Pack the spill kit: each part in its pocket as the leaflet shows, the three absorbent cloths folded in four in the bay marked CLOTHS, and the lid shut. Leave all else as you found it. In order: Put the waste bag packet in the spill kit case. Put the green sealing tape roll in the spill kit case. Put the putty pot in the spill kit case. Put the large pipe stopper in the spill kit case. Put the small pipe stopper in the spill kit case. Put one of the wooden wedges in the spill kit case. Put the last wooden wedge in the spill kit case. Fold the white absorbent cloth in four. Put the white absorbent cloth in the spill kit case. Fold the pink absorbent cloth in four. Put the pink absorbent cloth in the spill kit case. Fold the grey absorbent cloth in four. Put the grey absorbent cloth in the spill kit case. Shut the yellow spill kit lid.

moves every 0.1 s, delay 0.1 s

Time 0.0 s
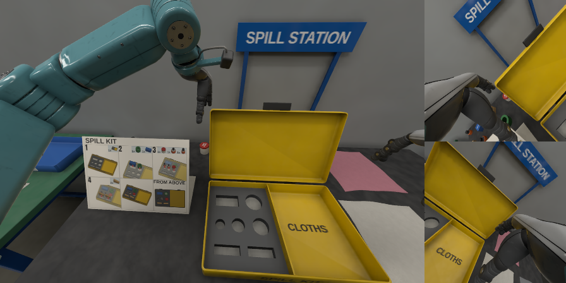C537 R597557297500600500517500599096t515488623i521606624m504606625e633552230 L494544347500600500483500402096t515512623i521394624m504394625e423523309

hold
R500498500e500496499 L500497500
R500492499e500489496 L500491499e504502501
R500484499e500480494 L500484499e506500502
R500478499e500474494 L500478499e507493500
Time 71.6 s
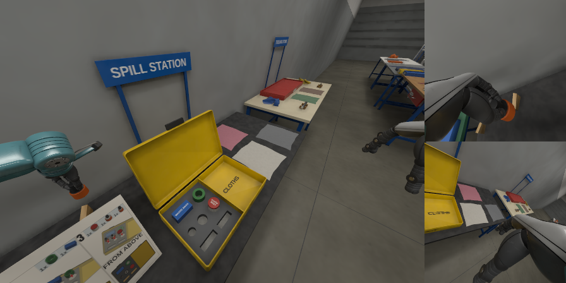C537 R598558305500600500517500599096t515488623i521606624m504606625e633550234 L386600323500600500594500467014t515469624i522440625m504439625e367541256

L523473506500518500500
L523473506500518500500
L523473506500518500500
L522473506500518500500
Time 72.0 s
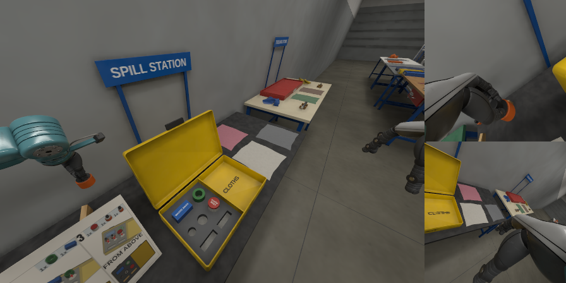C537 R598558305500600500517500599096t515488623i521606624m504606625e633550234 L395588325500600500582500443014t515469624i522440625m504439625e367541256

L523473506500517499500
L523472506500517499500
L524473506500518500500
L527476507500518500500
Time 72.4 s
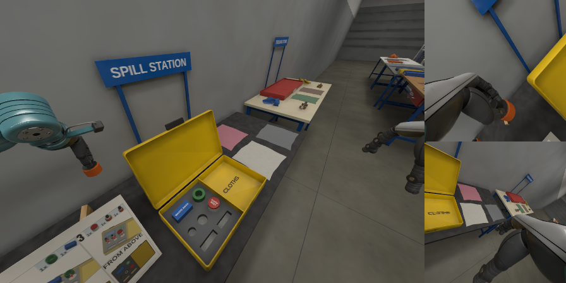C537 R598558305500600500517500599096t515488623i521606624m504606625e633550234 L405576328500600500565500424014t515469624i522440625m504439625e368541259

Re501500500 L531480508500518500500e507500520
L538491509500516500500
L544502509500513500500
L546516509499509499500
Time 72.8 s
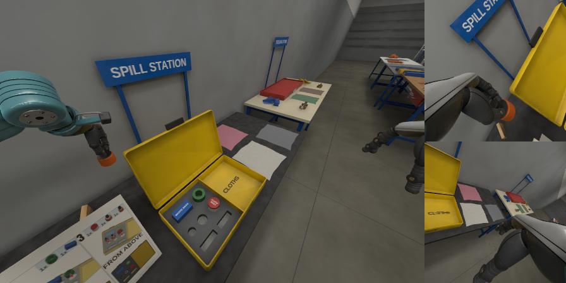C537 R598558305500600500517500599096t515488623i521606624m504606625e634549234 L420570331499600500544500410014t515469624i522440625m504439625e371541268

L544525508500505499500
L540531507
L538534507500499500500
L537535507
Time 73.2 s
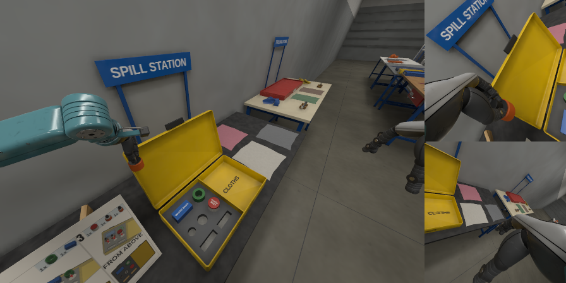C537 R598558305500600500517500599096t515488623i521606624m504606625e633549234 L438581335500600500538500407014t515469624i522440625m504439625e379546283

L538535506501499500500
L538535506501499500500
L537535505500498500500e531519523
L537535502500498499500e533519520
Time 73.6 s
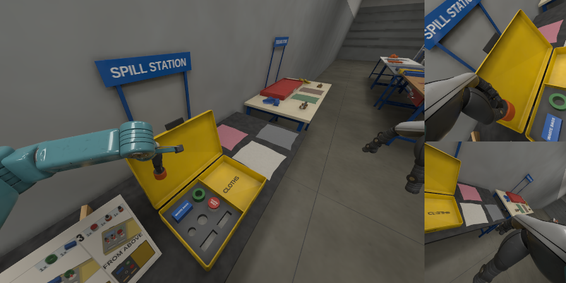C537 R598558305500600500517500599096t515488623i521606624m504606625e633549234 L454597337500600500540500408014t515469624i522440625m504439625e392556295

L537535499501497499500e535521517
L536536494500496500500
L534536489500495500500
L533536484500494500500
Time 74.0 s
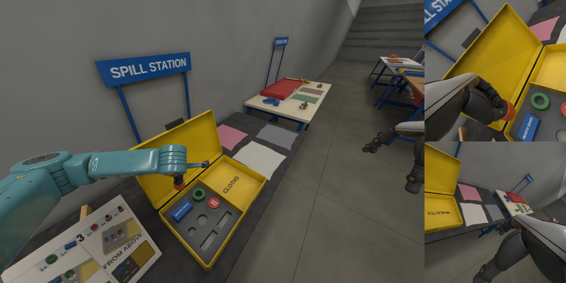C537 R598558305500600500517500599096t515488623i521606624m504606625e633549234 L470612336500600499545500411014t515469624i522440625m504439625e407565303

L532536481501494500500
L530537480501494500500
L526539481500494500500e531524496
L521543484500495500500e525522493
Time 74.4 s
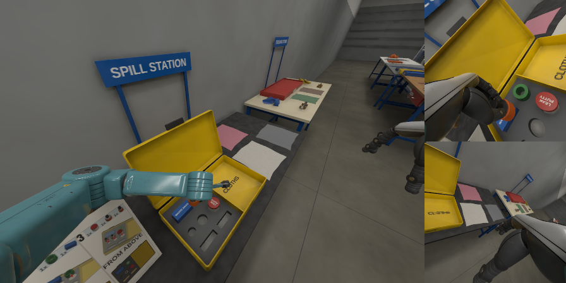C537 R598558305500600500517500599096t515488623i521606624m504606625e633549234 L483628328499600500553500415014t515469624i522440625m504439625e422577304

L516545488500496499500e520522490
L509541493e513519490
L504532497500499500500e507513492
L501522498e504508495
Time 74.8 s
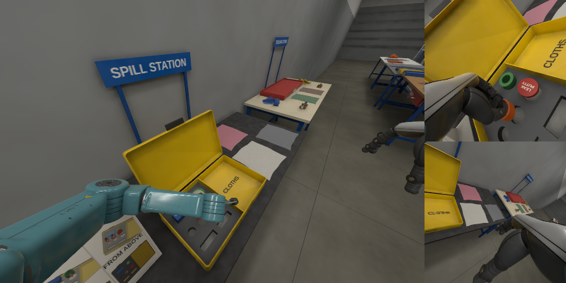C537 R598558305500600500517500599096t515488623i521606624m504606625e633549234 L489646324500600500557500418014t515469624i522440625m504439625e431586301

L501513499
L500506500
L500501500
hold
